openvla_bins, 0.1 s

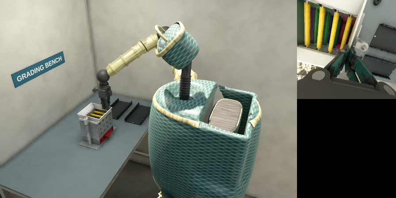R -295 54 1682, 0 88 47, 39 -43 81, 4. Base. Camera 1084, -1 -87 -50

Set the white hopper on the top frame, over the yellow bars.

128 129 128 128 128 128 0 128 128 128
